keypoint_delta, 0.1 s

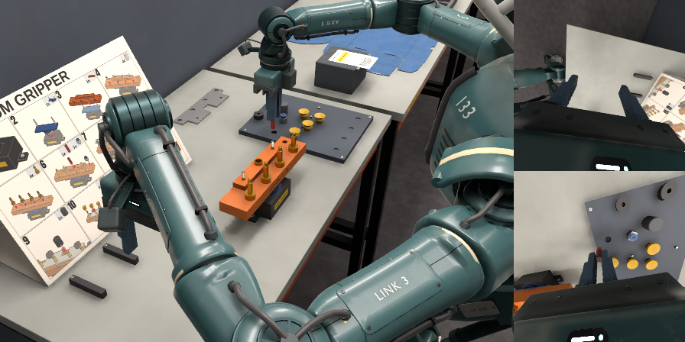R 38 634 1066, 0 100 0, 46 0 89, 11. L -136 527 518, -2 100 -1, -88 -1 48, 76. Base. Camera 699, 0 60 80, 100 0 0

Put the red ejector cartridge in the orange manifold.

R492474455502500504498500496 L500500500 B500500500
